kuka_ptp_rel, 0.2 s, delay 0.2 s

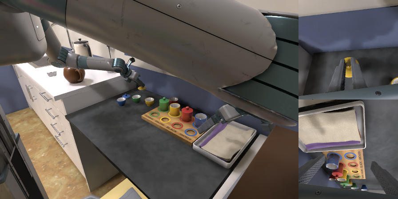R joints 62 39 -90 71 -66 50 103, 650 -180 913, 0 60 -80, -100 0 0, 128. L joints 5 44 -28 100 1 -58 65, 604 469 870, 65 28 -71, 40 -92 0, 15. Torso joints 920. Base. Camera 187 -599 1331, 36 82 -45, 91 -42 -4

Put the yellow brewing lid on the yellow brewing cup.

R: PTP_REL {A1 -0.02, A2 -0.04, A3 0.01, A4 -0.07, A5 0.02, A6 0.02, A7 -0.04}
L: PTP_REL {A1 -1.20, A2 -1.67, A3 -1.45, A4 3.91, A5 -2.61, A6 -2.96, A7 -0.02}
L: GRIP(12.1)
